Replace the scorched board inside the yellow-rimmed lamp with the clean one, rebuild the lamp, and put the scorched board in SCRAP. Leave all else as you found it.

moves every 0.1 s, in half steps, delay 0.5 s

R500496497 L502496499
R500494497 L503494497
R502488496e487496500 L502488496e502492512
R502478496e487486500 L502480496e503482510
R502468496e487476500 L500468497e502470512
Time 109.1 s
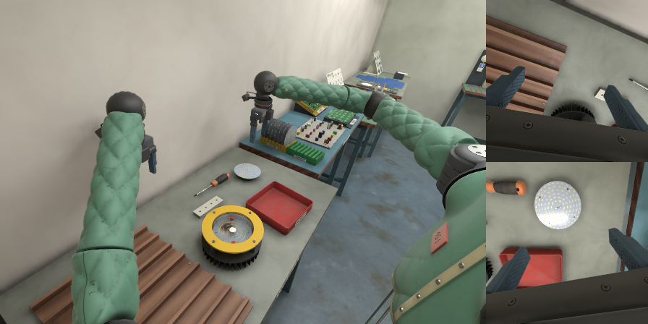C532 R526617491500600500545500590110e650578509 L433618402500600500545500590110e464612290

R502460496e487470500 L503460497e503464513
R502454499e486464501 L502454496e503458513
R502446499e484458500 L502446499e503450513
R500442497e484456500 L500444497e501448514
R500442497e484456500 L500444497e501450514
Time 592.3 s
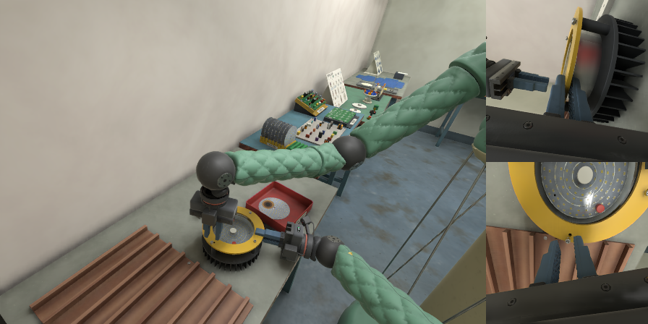C532 R490637374499600501597501477020e599599439 L521645386403501524501600500007e618600263

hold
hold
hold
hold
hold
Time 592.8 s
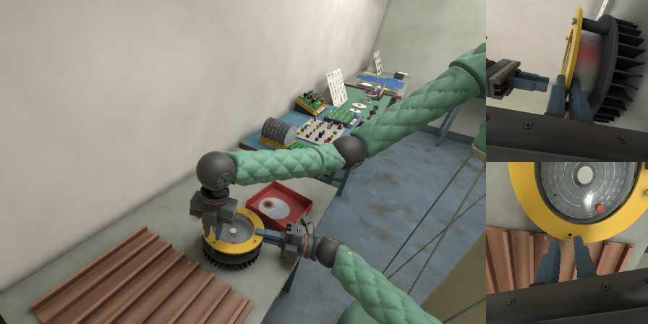C532 R490637374499600501597501477020e599599439 L521645386403501524501600500007e618600263

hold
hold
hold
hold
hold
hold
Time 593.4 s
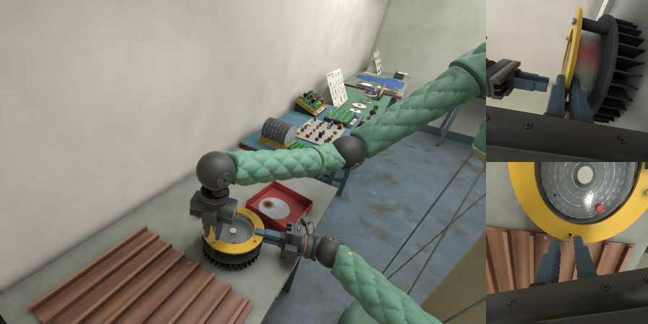C532 R490637374499600501597501477020e599599439 L521645386403501524501600500007e618600263

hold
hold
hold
R503498500500500500497
R502510499
R502520496
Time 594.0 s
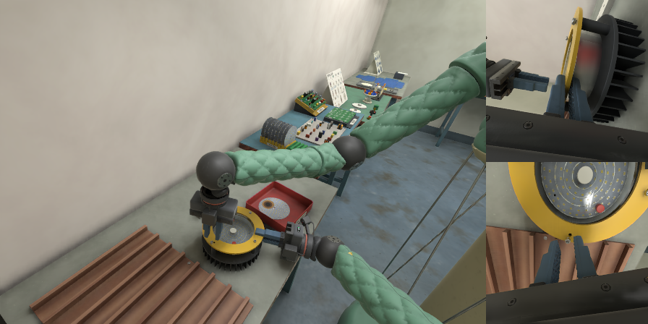C532 R490637374499600501597501477020e599599439 L521645386403501524501600500007e618600263

R503522497
R503516500e491490495
R503508503
hold
hold
R503496500498500501497
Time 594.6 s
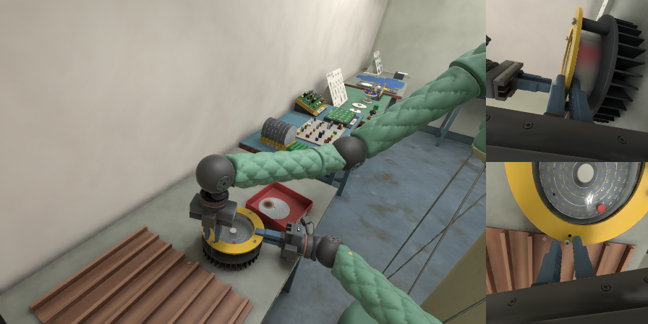C532 R490641373500600501597500477017e599599438 L521645386403501524501600500007e618600263

hold
hold
R503496503500500500497
hold
R501496502500500500497
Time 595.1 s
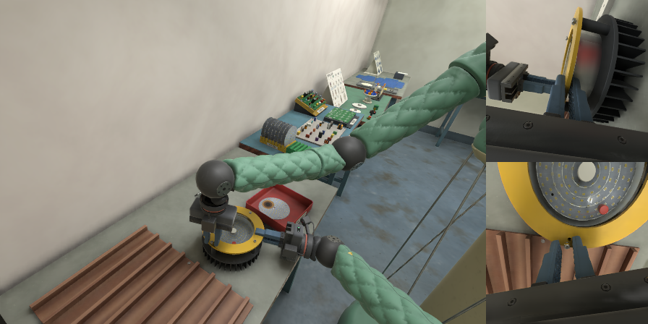C532 R490643373500600501597501477017e599599439 L521645386403501524501600500007e618600263

hold
hold
hold
hold
hold
